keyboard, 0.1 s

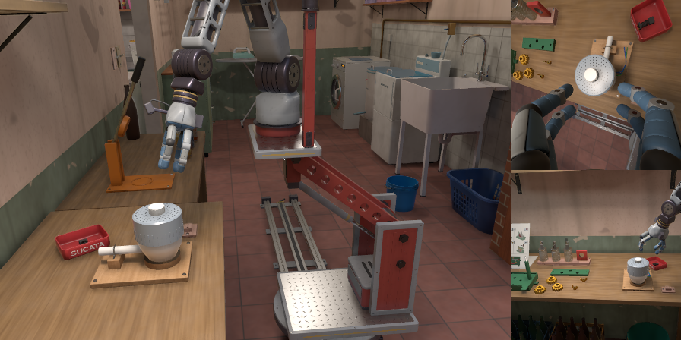R -213 333 942, -22 90 -38, -31 31 90, 65, tips 19 -40 146, 18 41 147, -18 41 146, -18 -41 146. Camera 577, -1 35 94, 100 3 0

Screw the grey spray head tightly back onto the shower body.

> w1
